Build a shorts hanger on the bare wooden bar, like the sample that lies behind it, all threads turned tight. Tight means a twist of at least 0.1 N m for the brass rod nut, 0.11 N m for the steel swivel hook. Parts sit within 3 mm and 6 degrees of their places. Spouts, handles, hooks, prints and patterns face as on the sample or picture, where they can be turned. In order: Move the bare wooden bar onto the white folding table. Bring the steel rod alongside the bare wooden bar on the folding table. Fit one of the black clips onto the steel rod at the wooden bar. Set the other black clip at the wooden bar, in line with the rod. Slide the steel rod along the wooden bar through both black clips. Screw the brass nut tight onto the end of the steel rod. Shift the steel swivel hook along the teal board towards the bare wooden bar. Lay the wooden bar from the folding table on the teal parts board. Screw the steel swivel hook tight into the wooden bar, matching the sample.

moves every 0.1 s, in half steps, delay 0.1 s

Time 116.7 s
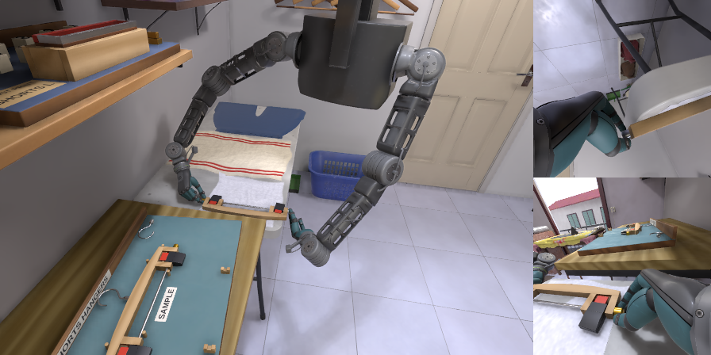C534 R441684482566574488482500402003t515534624i516560626m507545563r490543556e447592570 L529687469470459586495411456004t515468624i516441625m507457572r490460564e598624456

L500500500496500500500m500500497r500500497
L499498498481500502500m500500497
L499496498467500504500m500500497r500500497
L499492498455500507500
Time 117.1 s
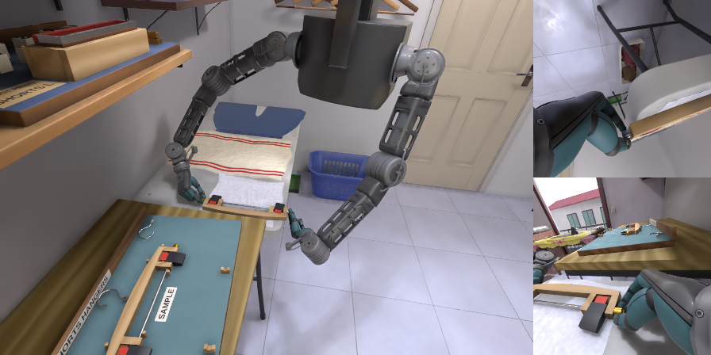C534 R441684482566574488482500402003t515534624i516560626m507545563r490543556e447592570 L529687469471466589496407463004t515467624i516441626m507456569r490460560e601625457

L499490498444500508500i501510496m500500497r500499497
L499488498434500510500
L500486500424500513500m500500497
L501484502414500513500r500499499
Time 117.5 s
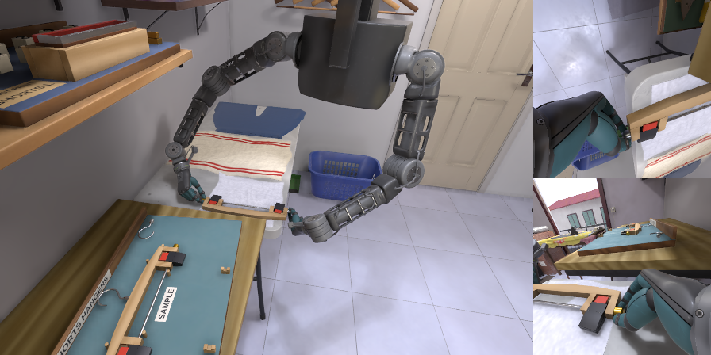C534 R441684482566574488482500402003t515534624i516560626m507545563r490543556e447592570 L529686469472504596501400504004t515468624i516442625m507456565r490459557e618629461

L501484506406500515500
L500484509406500515500i501508498m500499499r500499499
L501486511407500514500e556494516
L501488511414500513500e541496518
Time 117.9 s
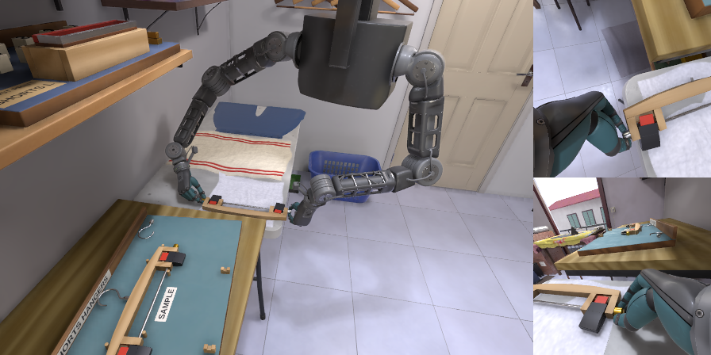C534 R441684482566574488482500402003t515534624i516560626m507545563r490543556e447592570 L529686469468564570511429570004t515468624i516442625m507456563r490458556e638628465

L501492513416500514500e528500531
L500496513417500511500e519504546
L500498515417500511500e510506550
L500500515415500512500e501508550
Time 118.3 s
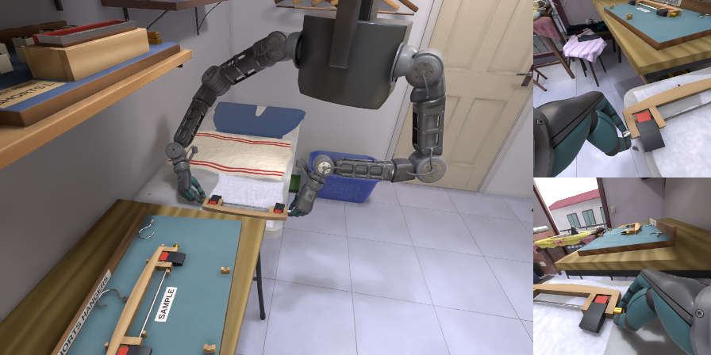C534 R441684482566574488482500402003t515534624i516560626m507545563r490543556e447592570 L529685469462589524515480597004t515467624i516441626m507455563r490458556e642629473

L502502514415500510500i502510496r500499500e491508544
L502504514411500512500e477510537
L501508513407500512500e459512530
L502510514403500514500e441514525
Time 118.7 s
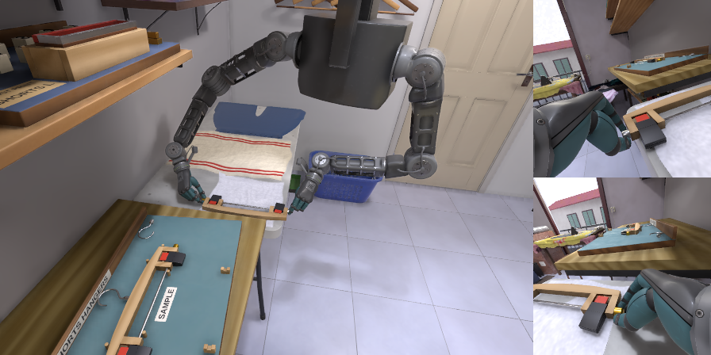C534 R441684482566574488482500402003t515534624i516560626m507545563r490543556e447592570 L529685470455586476515534593004t515467624i516441625m507455563r490457556e641630479

L501512513406500515500e424512521
L500512509412500514500e411510521
L498510505424500511500
L499508503438500509500
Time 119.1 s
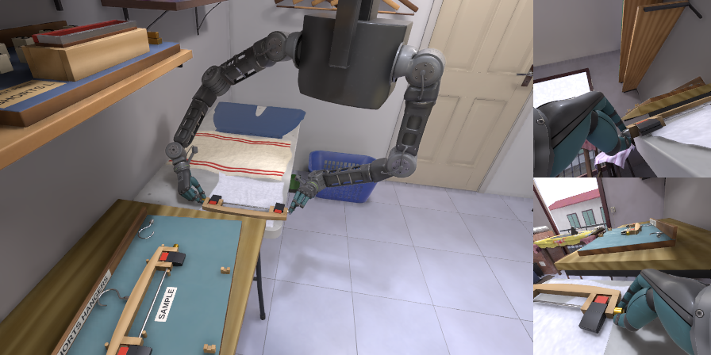C534 R441684482566574488482500402003t515534624i516560626m507545563r490543556e447592570 L529686471448546428509587549004t516467624i516440625m507455563r490457556e622633485

L498506501462500504500
L499502498
hold
hold
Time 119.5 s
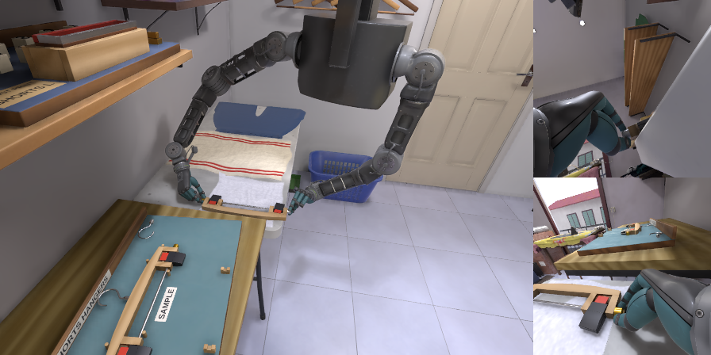C534 R441684482566574488482500402003t515534624i516560626m507545563r490543556e447592570 L529686471447532422507594534004t516467624i516440625m507455563r490457556e615632487

Lt500493498i501508498
Lt500498499i500503499
Lt500501500i500499500
Lt500503500i500497500
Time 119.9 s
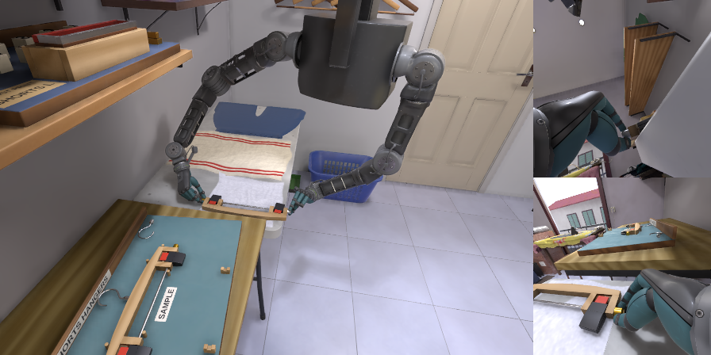C534 R441684482566574488482500402003t515534624i516560626m507545563r490543556e447592570 L529686471447533422507594534006t515468624i516440625m507455563r490457556e616632487

Lt500504500i500496500
Lt500503500
Li500498500m500500502r500501503
Li500498500m500501507r500501505
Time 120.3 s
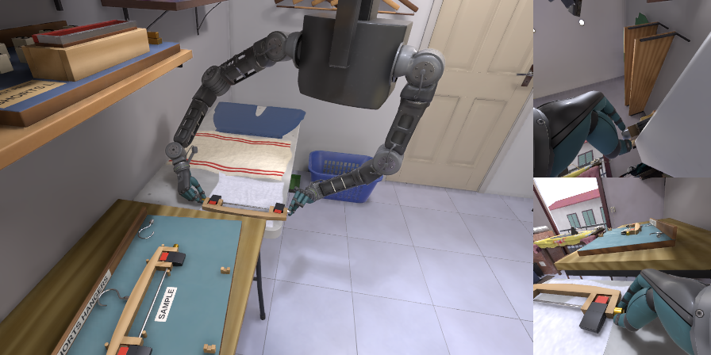C534 R441684482566574488482500402003t515534624i516560626m507545563r490543556e447592570 L529686471447533422507594534011t515471624i516436625m507455563r490457556e616632487

L500500500504500500500m500502505r500501505
L498496496525500497500i499499500m499501506r500501505
L498494495551500492500m499500505r500501504
L498490492572500489500m500499504r500501504
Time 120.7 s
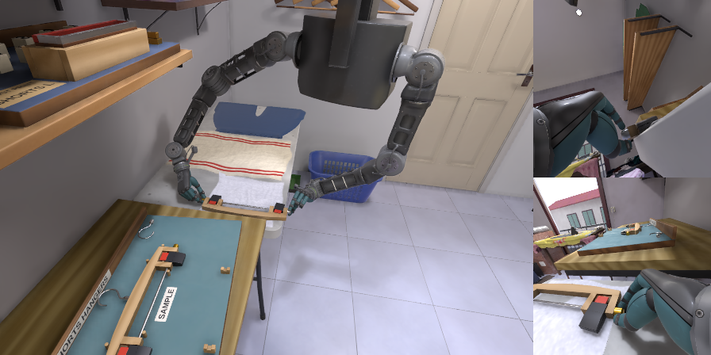C534 R441684482566574488482500402003t515534624i516560626m507545563r490543556e447592570 L529686471448547428509586550011t515472624i515434625m506457572r490459563e623633485

L499490489583500489500m500500502
L499488487591498487500m500500501e578488482
L496490486599498486500e569488502
L495490485599500486500e554488522
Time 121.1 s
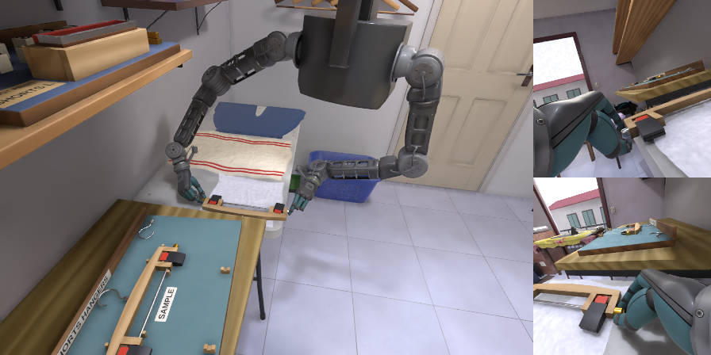C534 R441684482566574488482500402003t515534624i516560626m507545563r490543556e447592570 L529686470456585471514539591011t515472624i515434625m506457574r490459566e639631482

L496494486590500490500
L498498486581500489500
L498502486580500488500
L497504488583500489500e482502451
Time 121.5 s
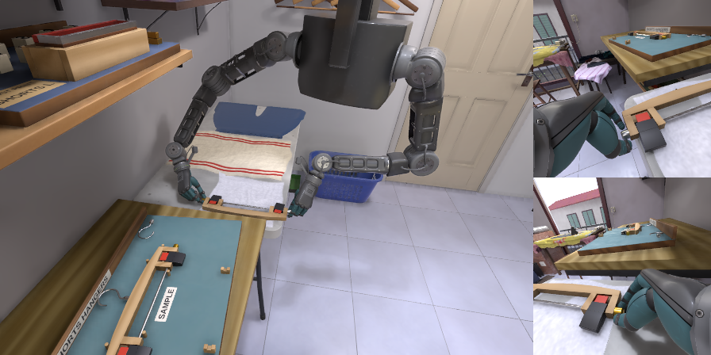C534 R441684482566574488482500402003t515534624i516560626m507545563r490543556e447592570 L529686469461590519515486598011t515472624i515434625m506457574r490459566e643630483

L498506490585500488500
L499510489586500487500
L499512489590500485500
L498514492596500485500
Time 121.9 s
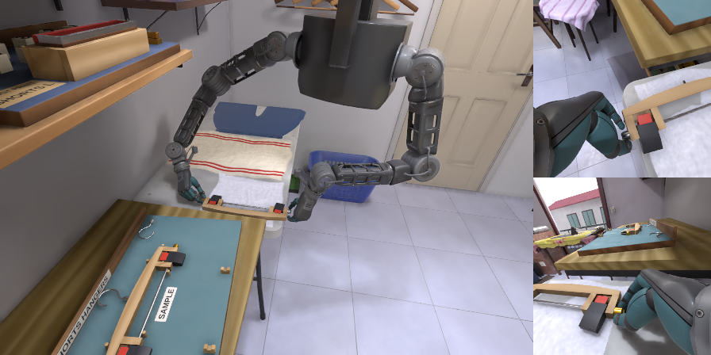C534 R441684482566574488482500402003t515534624i516560626m507545563r490543556e447592570 L529686469468562572511427567011t515472624i515434625m506457574r490459566e636630472

L499516494603500484500
L499516498601500485500e418498456
L500514500588500486500e421490452
L500512500576500489500e420486460
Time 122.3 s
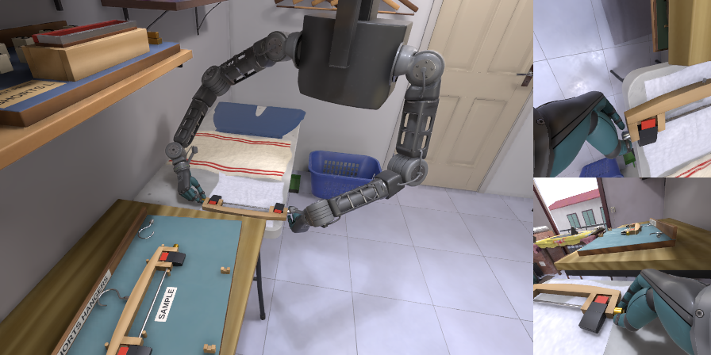C534 R441684482566574488482500402003t515534624i516560626m507545563r490543556e447592570 L528686469472505596502400506011t515472624i515434625m506457574r490459566e620630463

L500510500568500491500
L500510504558500491500
L500508504547500492500
L502508504536500492500
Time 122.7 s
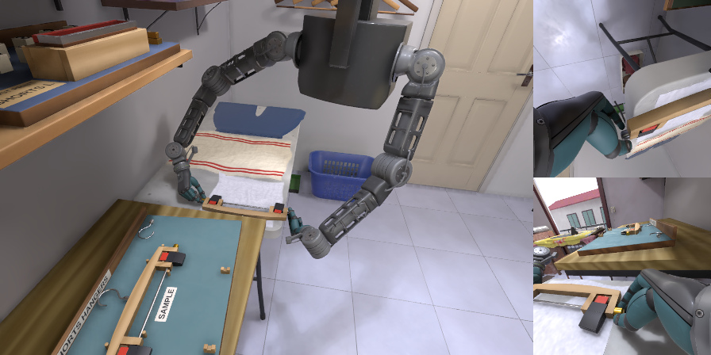C534 R441684482566574488482500402003t515534624i516560626m507545563r490543556e447592570 L528686469471467590497407464011t515472624i515434625m506457574r490459566e603626458

L502504504520500495500
hold
hold
L502502499500500500500
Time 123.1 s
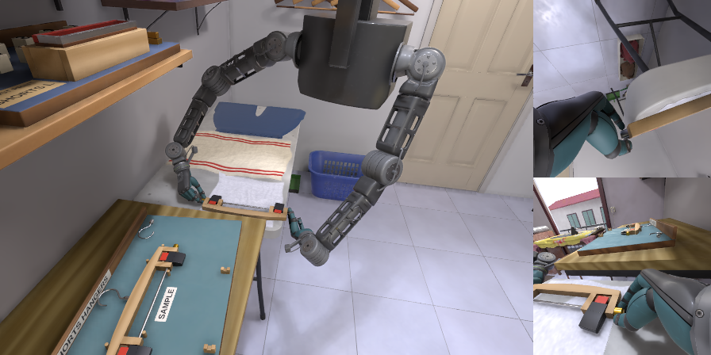C534 R441684482566574488482500402003t515534624i516560626m507545563r490543556e447592570 L528686469470459586495410456011t515472624i515434625m506457574r490459566e597623456

hold
hold
Lt500496500i501505500
hold
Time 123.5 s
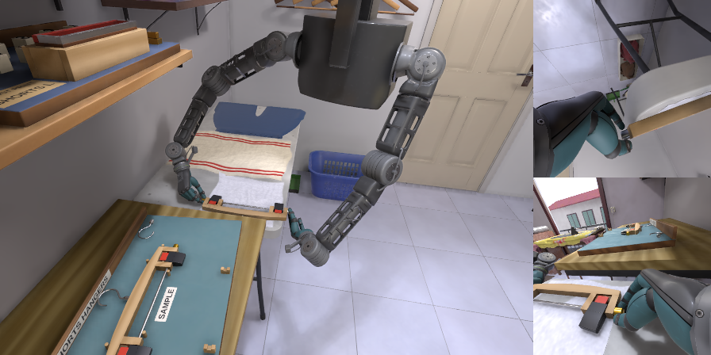C534 R441684482566574488482500402003t515534624i516560626m507545563r490543556e447592570 L528687469470459586496410456010t515471624i515435626m506457574r490459566e597623456

Lt500496500i501505500
Lt500497500i500505500
Lt500501500i500505500
Lt500499500i500503499
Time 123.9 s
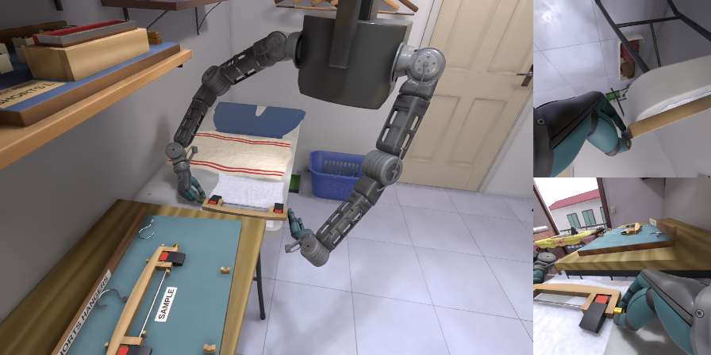C534 R441684482566574488482500402003t515534624i516560626m507545563r490543556e447592570 L528687469470459586496410456005t515469624i516440626m506457574r490459566e597623456

Lt500494498i501506497m500500499r500500499
Lt501488496i502509496m500500497r500500497
Li502510497
L500500500i501510497m500500497r500500497
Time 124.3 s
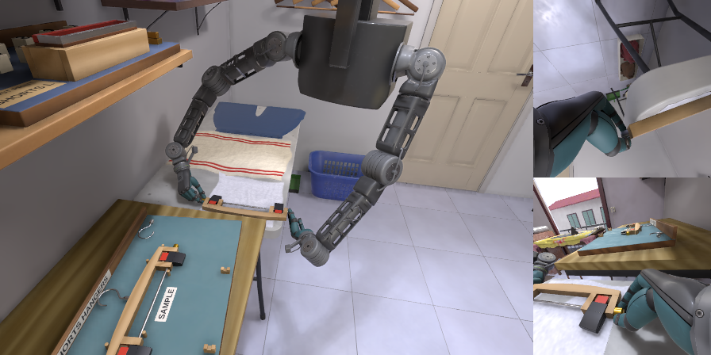C534 R441684482566574488482500402003t515534624i516560626m507545563r490543556e447592570 L528687469470459586496410456003t515467624i516441625m506457572r490459564e597623456

L500500500496500500500m500500497r500500497
L499498498481500502500m500500497
L501496497467500504500m500500497r500500497
L501494497452500506500
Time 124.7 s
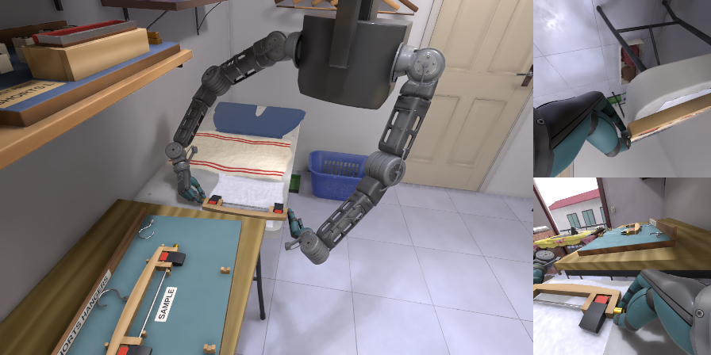C534 R441684482566574488482500402003t515534624i516560626m507545563r490543556e447592570 L528687469471466589496407464003t515467623i516441625m506457568r490459561e601625457

L501492497442500509500m500500497r500499497
L499488498434500510500
L500488500424500511500m500500497r500499498
L500486504411500512500
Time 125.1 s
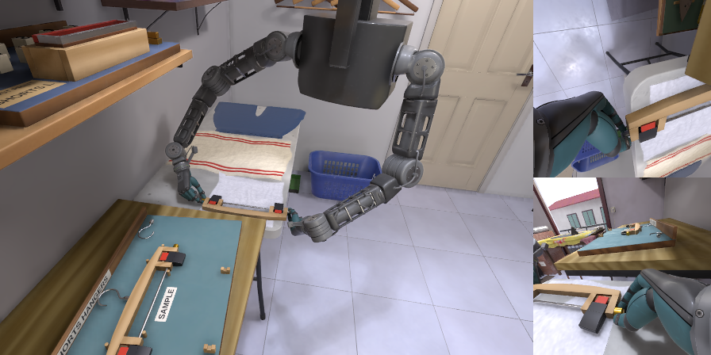C534 R441684482566574488482500402003t515534624i516560626m507545563r490543556e447592570 L528686468472511595502401513003t516468623i516443625m507456565r490458557e622629462

L502484508406502515500
L501486513406502515500i501505498m500499499r499499499
L502488514407500514500t499494499i500499500m500499500r500499500e557496518
L503494516412500514500m500499502r500500501e543498522
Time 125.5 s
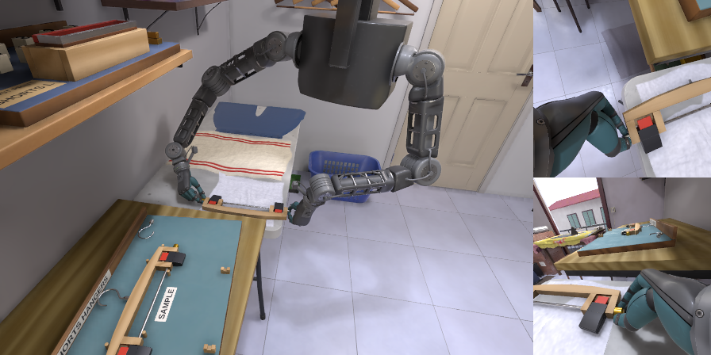C534 R441684482566574488482500402003t515535624i516560626m507545563r490543556e447592570 L528685468468565569511430571001t516467623i517446623m507456563r490457556e637629466

L503498516415500512500r500501502e529500535
L502502519417500511500i500501500m500500502r500501502e518504549
L502506519417500511500m500501502r500501502e511506552
L504510518416500510500t499498500e500508548
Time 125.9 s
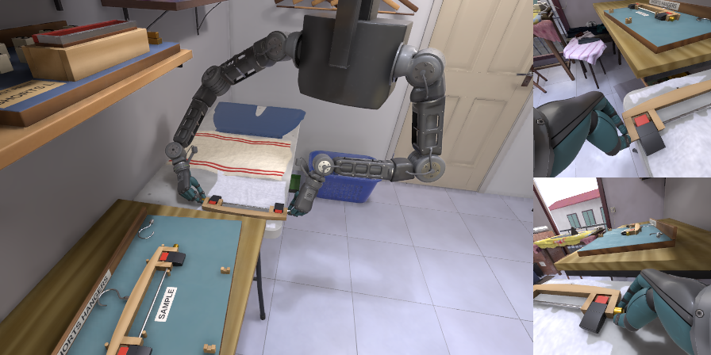C534 R441684482566574488482500402003t515535624i516560626m507545563r490543556e447592570 L528684469462588529515475596000t517463623i516444624m507456565r490458558e642629471

L504514518416500510500t498500500i500503499e489508543
L501518517415500510500i501505499e475510536
L502518519408500511500i501507498e459512530
L504518518405500513500i501507498e438514524
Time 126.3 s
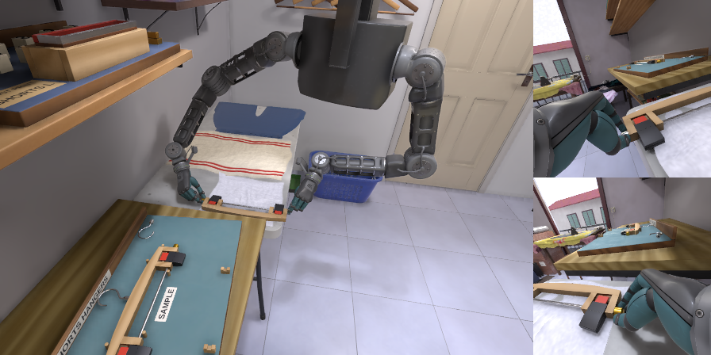C534 R441684482566574488482500402003t516534624i516560626m507545563r490543556e447592570 L529684470454583469515541590000t517464623i516441626m507456567r490459559e639631481

L503518516407500512500e423512520
L502518510411500512500
L501514506422500512500t499499500i501510497
L502514504436500509500
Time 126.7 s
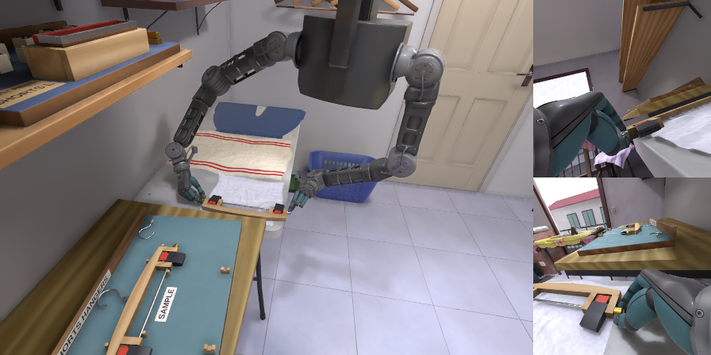C534 R441684482566574488482500402003t515534624i516560626m507545563r490543556e447592570 L529685471448546428509587549001t516464623i516441625m507456567r490459559e623633485

L500510500462500504500
L500506496485498500500t500498500i501507498
hold
L501504493499498498500t500497500i501505499
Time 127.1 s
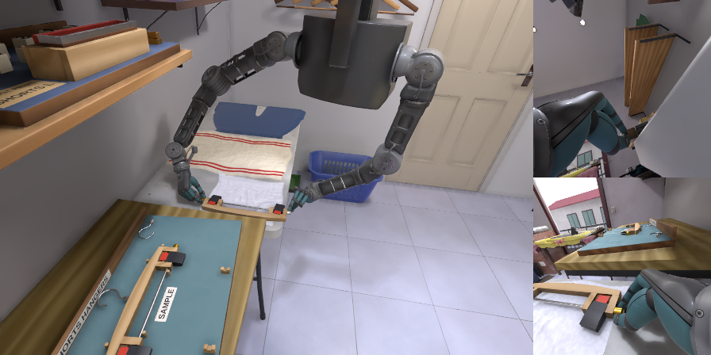C534 R441684482566574488482500402003t515534624i516560626m507545563r490543556e447592570 L529685472446532422507594534000t516463623i516444625m507456567r490459559e615632488

Li501504499
Lt500500499i500501500
Lt500503500i500499500
Lt500505500i500497499
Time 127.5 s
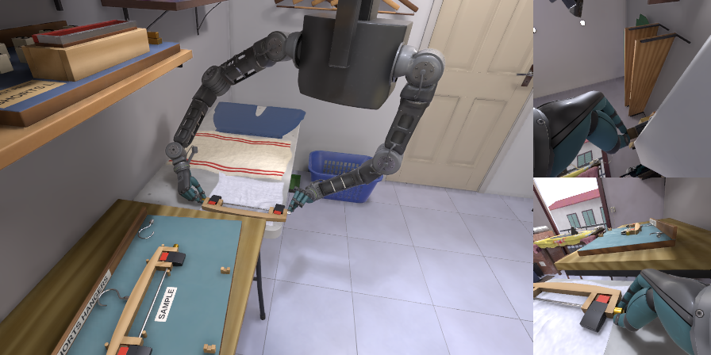C534 R441684482566574488482500402003t516534624i516560626m507545563r490543556e447592570 L529685471446532422507594534000t516463623i516443625m507456567r490459559e615632488

L500502496t500506501i499495500
Lt500503500i499496500
hold
hold
Lt500502501i500497500m500500502r500501503
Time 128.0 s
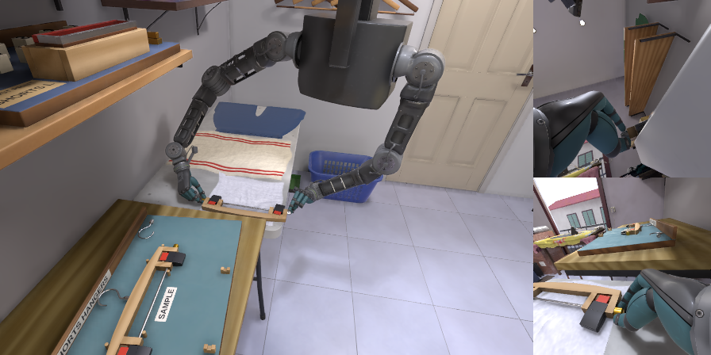C534 R441684482566574488482500402003t516534624i516560626m507545563r490543556e447592570 L529686471447532422507594534005t516467623i515438625m507456567r490459559e615632487

Lt500504501m500501504r500501505
Lt499504501m500502504r500501505
Li499498500m500501503r500500504
L499500498504500500500m500500502
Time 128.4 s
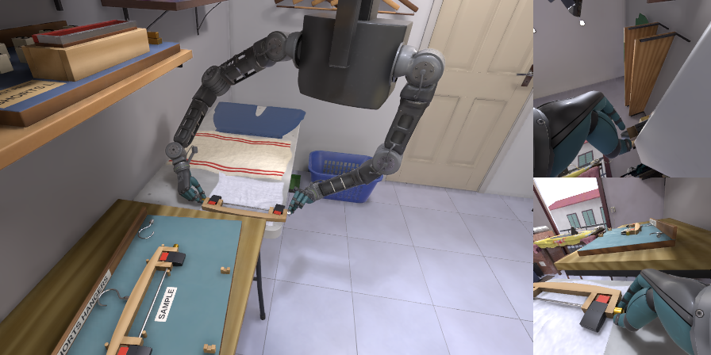C534 R441684482566574488482500402003t516534624i516560626m507545563r490543556e447592570 L529686471447532421507594534010t515471624i515435625m507458571r490460565e615632487

L500498491523502496500i500499500
L500496485542504492500m499499502
L501492482563502489500
L500490487578500488500
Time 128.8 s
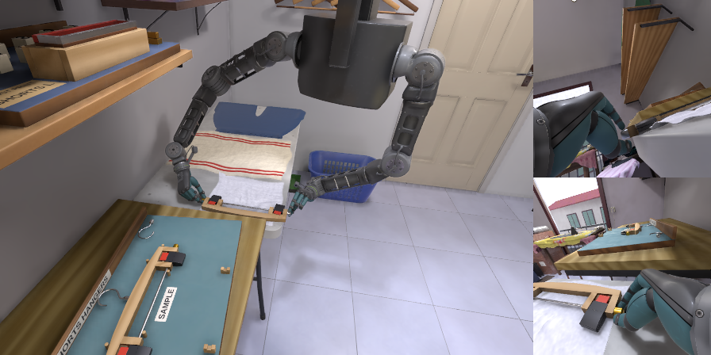C534 R442684482566574488482500402003t516534624i516560626m507545563r490543556e447592570 L529686469449554434512581557011t515472624i515434625m506457573r490460566e627632483

L498490490588500486500m500499501
L497490488590500485500e566488481
L495492485593500486500e547488483
L495494485594498485500e534492511
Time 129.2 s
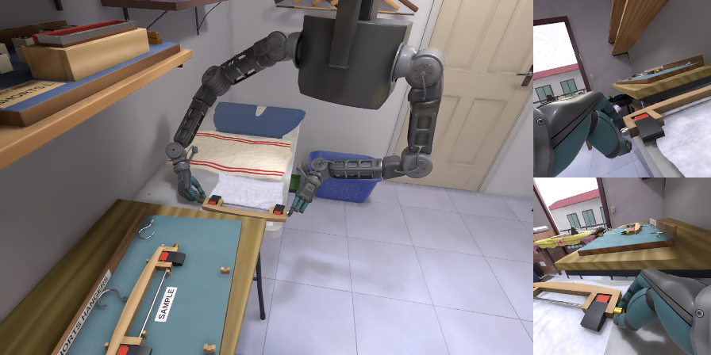C534 R442684482566574488482500402003t516534624i516560626m507545563r490543556e447592570 L529686468456588480517530594012t515472624i515434625m506456574r490460566e641630480

L496496486592498484500e516496541
L497500488588500486500e493504552
L498502490578500488500e476506529
L498504490568500489500e469508494
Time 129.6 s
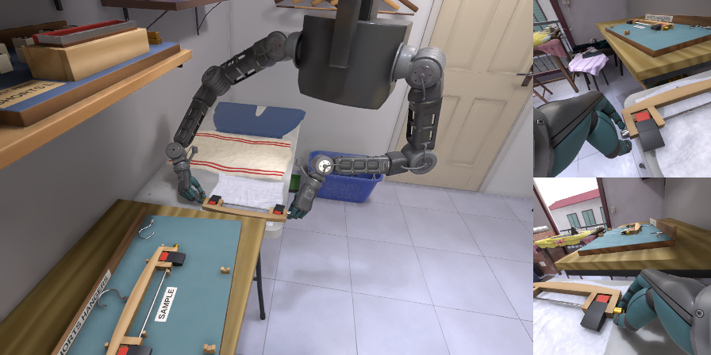C534 R441684482566574488482500402003t516534624i516560626m507545563r490543556e447592570 L529686467464586535516468594012t515472624i515434625m506456574r490460566e640630488

L498502495545502493500
L499502498523502496500
hold
hold
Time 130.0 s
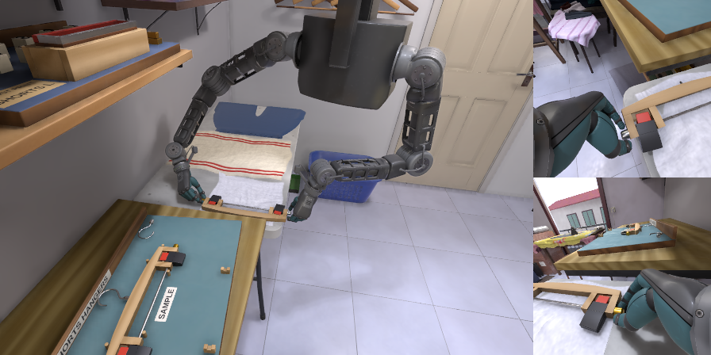C534 R441684482566574488482500402003t516534624i516560626m507545563r490543556e447592570 L528686467467578553515449585012t515472624i515434625m506456574r490460566e637631485

hold
L499498498t500497500i500502500
Rt502520493i504478491m500499501r500499501 L498498496t500496500i500504500
Rt504533485i507467482m500499502 Lt500496500
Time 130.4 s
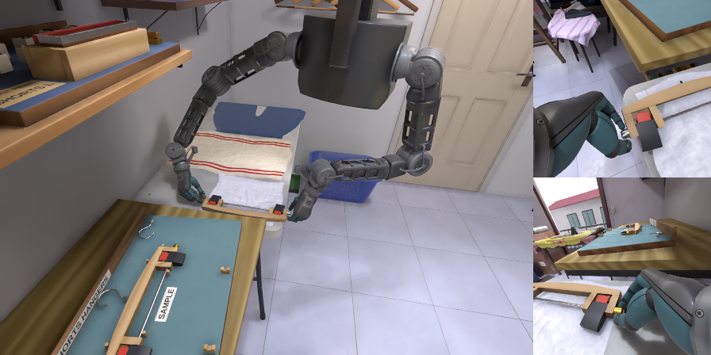C534 R441684482566574488482500402003t516535624i517559626m507545563r490543556e447592570 L528685467467578553515449585009t515470624i516435625m506456574r490460566e637631485

Rt505539480i508462476m500500501r500500501 Lt500496500i500504500
Rt505540479i507462476 Lt500496500i500504500
Ri508463477m500500499r500501499 L501500502498500501500t500501500i500504500
L501500502486500504500t501493498i501506498
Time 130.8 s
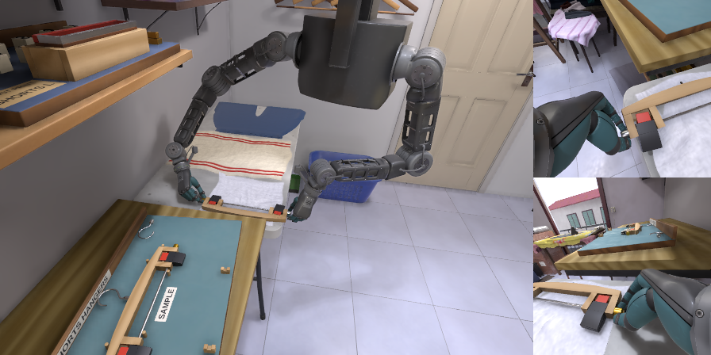C534 R442684482566574488482500402002t515535625i516558625m507545564r490543557e447592570 L528685467467578553515449585005t515468625i516439626m506456574r490460566e637631484

L502498504472500506500t502477491i503521491m500500497r500500498
L502498508457500507500t504464482i506532482r500500497
L502498510449500508500t505461479i508536479m500500497r500500497
L502498510443500511500t504463480m500500497r500500497
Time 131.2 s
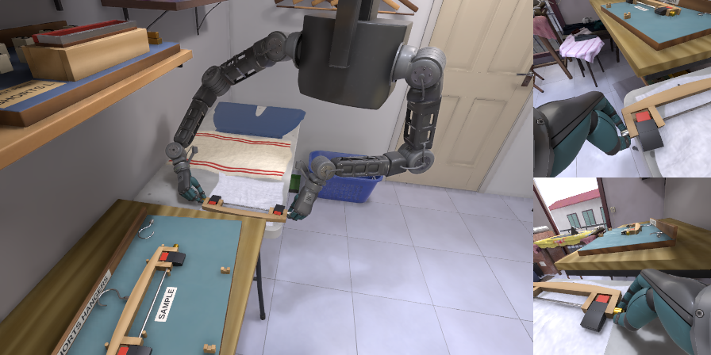C534 R442684482566574488482500402002t515535625i516558625m507545563r490543556e447592570 L529685467464588530517475595001t516465623i516440625m506456571r490460563e641630490

L502498510441500511500m500500497r500500497e518492536
L502498510441500510500m500500497r500500497e511494530
L502500510442500509500t504464481m500500497r500499497e506496523
L502502508451500509500
